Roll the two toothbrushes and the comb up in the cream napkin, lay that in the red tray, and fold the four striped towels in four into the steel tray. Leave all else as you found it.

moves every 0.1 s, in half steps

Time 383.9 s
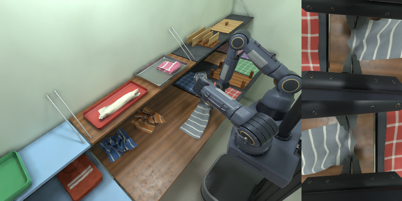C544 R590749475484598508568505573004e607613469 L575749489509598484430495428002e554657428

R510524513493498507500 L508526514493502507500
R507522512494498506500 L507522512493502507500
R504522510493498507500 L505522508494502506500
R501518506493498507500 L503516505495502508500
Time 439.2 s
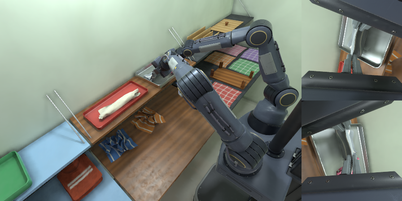C544 R501652482439567541459428557004e604586425 L487652466456567559558572462003e524594356

R520518483498500497500 L520518483495500496500
R520518483497500495500 L520520483497500495500
R520518483495500496500 L520518483497500495500
R518516484495498496500 L517516482496502498500
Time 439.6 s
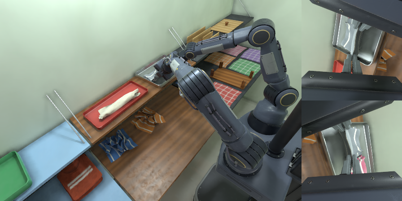C544 R505656478441570539457431558004e605585423 L490656463458570557560569460003e524593355

R518516484 L518516484495502496500
R518516484497500495500 L518516484495502496500
R518516484497500495500 L518516484497500495500
R518514484494498494500 L518514484497500495500
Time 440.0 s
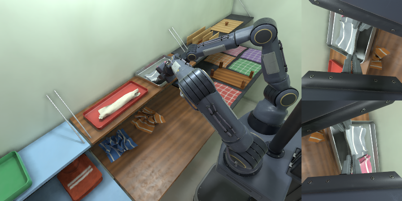C544 R508659476442573538455433559004e606584423 L493659460460573556561567458003e525592353

R518512484495498496500 L517512485494500494500
R517510485495498496500 L518510487495502496500
R510506489498500497500 L511506491
hold
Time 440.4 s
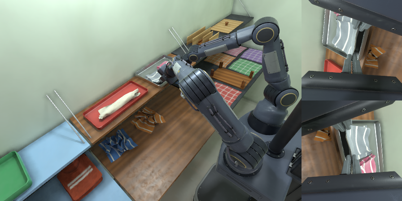C544 R510662473444575535453437561004e608583423 L496662458462575554563564455003e525592352

R502500499
L502500499
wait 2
R503498498500500500510 L503498498500500500510
R503498498500500500507 L503498498500500500508
hold
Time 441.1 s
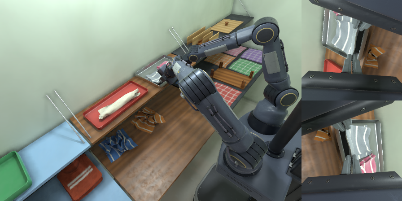C544 R510662473444575535452437561004e608583423 L496662458462575554563564455003e525592352

hold
hold
hold
R502498499500500500511 L503498498500500500511
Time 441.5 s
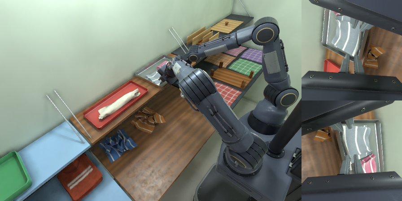C544 R510662473444575535452437561011e608583423 L496662458463575554563564455011e525592352

R503496498
R506494494500500500512 L507494496
R509492492 L509490492499500498500
R511488491499498498500 L513486490
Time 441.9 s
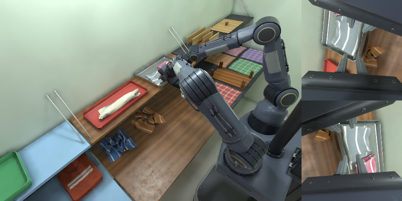C544 R511661472444576535452437561023e609583423 L497661457463576554563563455022e525591351

R514482489496498498500 L513482490496500498500
R514478489496500498500 L514478489
R513476490498500497500 L511476491498502497500
R506474494498500497500 L507476493498502497500
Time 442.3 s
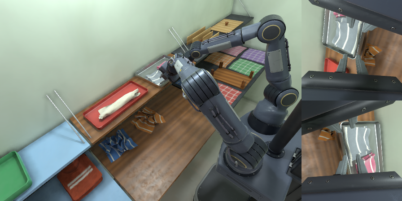C544 R514657470446577533451439562023e612581423 L499657455465577553564561453022e526590349

R502470499495498496497 L502472499495502496500
R498468504494498494500 L498468504494502494495
R494464509493498493500 L493464507493500493500
R490470511493498493494 L489468509493500493492
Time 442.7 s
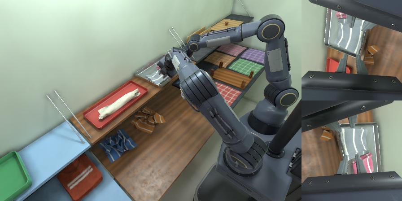C544 R513651471448581529448443564020e613582425 L498651455468581550566557451022e525591349

R487476510493498493500 L489474512493502493500
R483486515494498494496 L485484517494502494500
R479494523495498496500 L479496523495502496500
R471504532495500496500 L471504532497502495500
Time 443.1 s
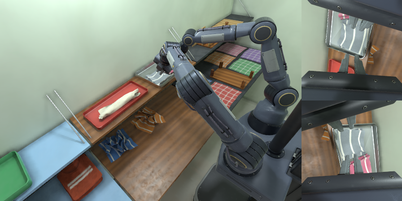C544 R508648475452584524444449566010e608585429 L494648460473584546568551447014e523594354

R461508543497500495500 L461510543497500495493
R450516552497500495490 L451516554495500496486
R444522561495498496500 L445522563495502496500
R456522551 L455520552
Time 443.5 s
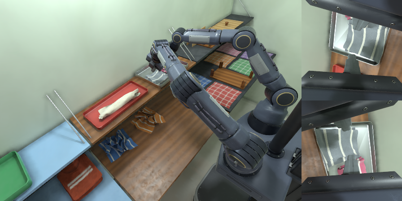C544 R498652487455587521442454567000e596596436 L483652472477587543569546445000e519604368

R479512527 L476510527
hold
hold
hold
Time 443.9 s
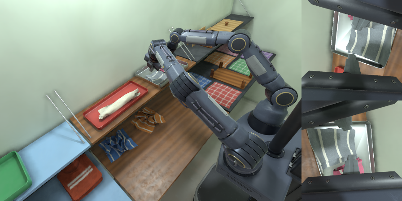C544 R496652488455587521442453567000e593600439 L482652473477587544569547445000e519608373

hold
R500500500
R500498500 L502500499
R500498500 L502500499
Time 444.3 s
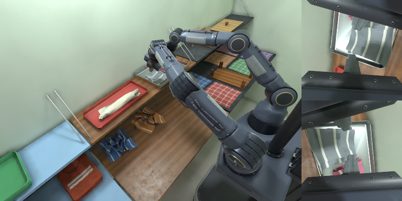C544 R496653489455587521442453567000e592600439 L482653474476587544569547445000e519608373

hold
R502500499
hold
R502502499 L502502499
R494520506499500498500 L494520506
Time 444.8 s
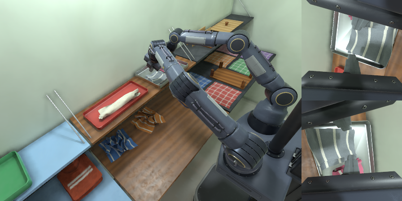C544 R496653489455587521442453567000e592601439 L481653474476587544569547445000e519608373

R488540515 L488542515499500498500
R486552518 L484552520
R486548516500500500500 L486548516499500498500
R490538511 L492538510
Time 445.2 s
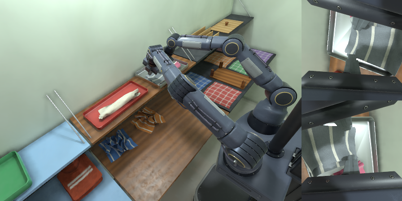C544 R493663492456587521441455567000e588607442 L478663477477587543570545445000e517614377

R494532506500500500500 L494532506
R498528504 L498526504500500500500
R501526502e487514501 L501524502
R500520500 L501520502
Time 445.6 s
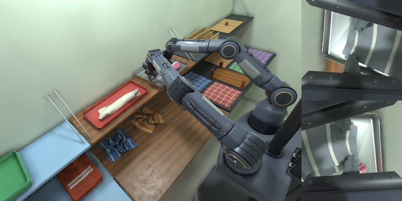C544 R491669494456588520441455567000e586610443 L477669479478588543570545444000e516617379

R502516499 L502518499
R502512499500500500500 L501514497e492514505
R503510501 L502510499e493514504
L502506499
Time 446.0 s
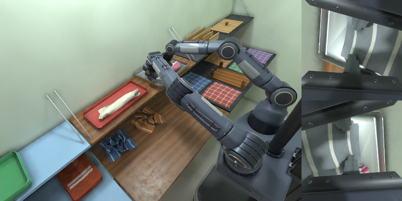C544 R491672494456587520441455567000e585611443 L477672479478588543570545444000e515619379

R503502498
hold
hold
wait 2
R496502505501500502500 L495498503501500502500
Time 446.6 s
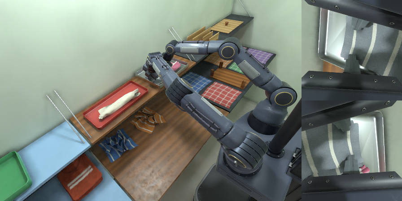C544 R491672494456587521441455567000e585611443 L477672479478587543570545444000e515619379

R489502512502500503500 L487498510503498505500
R483502515505502504500 L483498515504498507500
R485500514506502506500 L485498514506498506500
R485500514506502506500 L485498514506498506500
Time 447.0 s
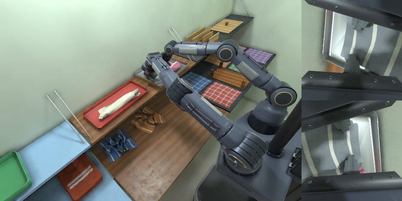C544 R488672497453585524444450566000e583613443 L473672482474585546569550447000e516621381

R486500516506502506500 L485498514506498506500
R485502514506500506500 L486498516506500506500
R485500514506500506500 L486498516506500506500
R485500514506502506500 L485498514504498507500
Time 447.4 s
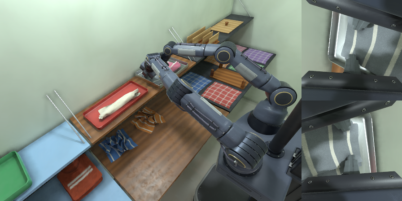C544 R485672500450583527446446564000e582616444 L470672485471583548567554449000e516623383

R485502514504502507500 L487498513504498507500
R492500510 L491498508
R498502504501500502500
R502502499
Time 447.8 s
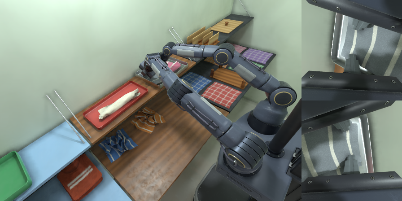C544 R482672502448580529448443564000e581619445 L468672487468581550566556451000e517625385

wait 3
L503498498
L504498495
hold
hold
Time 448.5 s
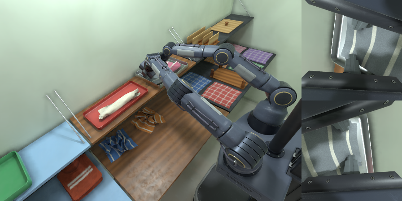C544 R482672502448580529448443564000e581618445 L468672487468581550566557451000e517624384

hold
R505490497500500500510 L505486497500500500510
R507476496500500500508 L507474496500500500508
R510466494 L511464495
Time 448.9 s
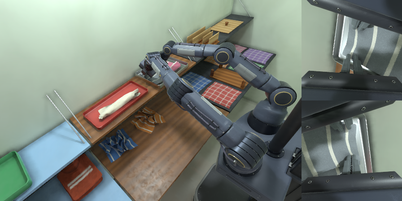C544 R483669502448580529448443564009e581617444 L469669486468581550566556451010e517623384

R515462493500500500511 L515462493500500500505
R525456491499500498500 L525456491499500498500
R539450490498500497509 L539450490498502497513
R556444488496500498500 L557444490498502497500
